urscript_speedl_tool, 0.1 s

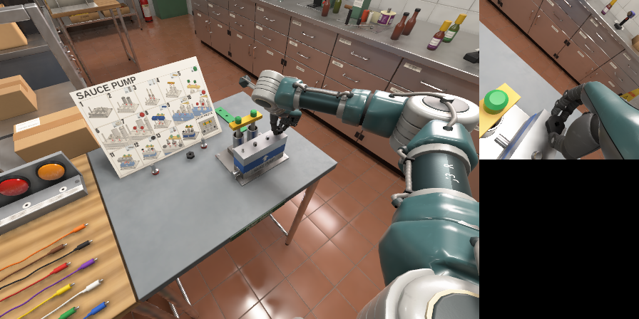R 131 486 561, -2 100 0, 72 2 70, 22, tips 13 29 123, 24 67 125, 6 66 124, -10 40 59, -21 39 54. Base. Head -23 49. Camera 1471, 0 75 66, 100 0 0

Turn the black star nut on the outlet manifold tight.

speedl(in_tool([-0.006, -0.008, 0.011, -0.03, 0.03, 1.89]), a=5)
rq_move(236)
set_thumb([-0.009, -0.051, 0.030])
set_index([0.001, 0.021, 0.010])
set_middle([0.000, 0.021, 0.011])
set_ring([0.000, 0.000, 0.000])
set_little([0.000, 0.000, 0.000])
set_base([0.000, 0.000, 0.00])
set_head([0.00, 0.00])
